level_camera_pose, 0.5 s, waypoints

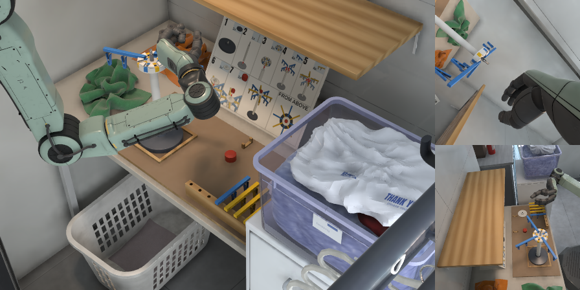R -108 984 1489, 33 -11 94, -94 -5 33, 24, tips 20 34 149, 31 78 150, 9 78 150, -13 48 79. Camera 1437, -2 68 73, 100 3 0
R473746622533489594406495533024t500500500i500500500m500500500r500500500

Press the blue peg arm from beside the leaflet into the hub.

R470750627553514584416495554017t500508498i499497499m499497499r500500499
